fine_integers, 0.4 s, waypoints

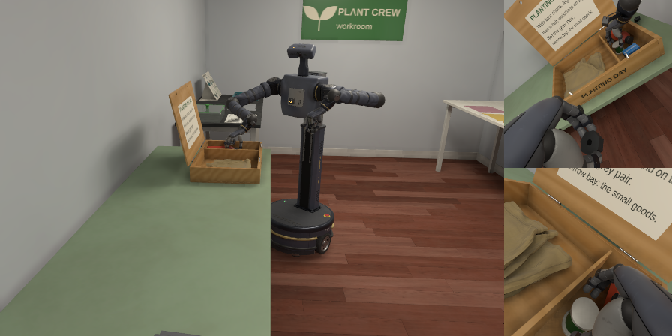R 603 -108 863, 22 11 -97, 83 -54 12, 56, tips 14 11 125, 23 82 125, 6 82 125, -10 40 66, -21 39 60. L 441 351 1042, 0 0 -100, -71 70 0, 26, tips 15 -26 124, 23 -66 125, 6 -66 125, -10 -43 56, -22 -42 51. Base. Camera 2333 1562 1588, -71 -62 -33, -66 75 2
60261,-10777,86281,27200,15080,3827,5634,1442,1089,12463,2345,8231,12530,600,8214,12502,-970,4036,6612,-2119,3893,5963,44115,35085,104173,-12154,28959,-34,2553,1506,-2562,12395,2339,-6581,12501,578,-6648,12472,-975,-4280,5555,-2166,-4153,5058,0,0,0

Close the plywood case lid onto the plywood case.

57756,-14725,97400,26205,16792,3970,5634,1449,1092,12464,2343,8251,12531,600,8315,12501,-973,4043,6615,-2099,3883,5965,44111,35120,104351,-12153,28956,-36,1061,1405,-4662,11795,2296,-5765,12269,566,-5459,11989,-985,-4303,5524,-2093,-4076,5130,-1,0,-1
